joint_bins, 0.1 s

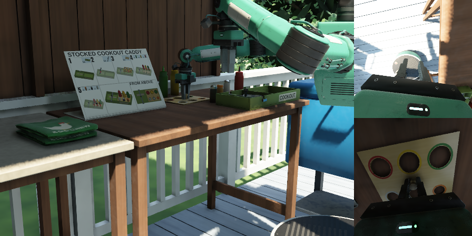R joints 90 23 -99 53 -86 83 -129, 780 -224 819, 1 -2 -100, -36 -93 1, 19. L joints 102 80 -75 124 -72 111 -87, 403 400 1027, -1 0 -100, 71 -70 0, 30. Torso joints 517. Base. Camera 83 1649 1142, 36 -91 -21, -93 -37 0

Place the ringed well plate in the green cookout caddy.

128 128 128 129 128 128 128 25 128 128 128 128 128 128 128 69 128 128 128 128
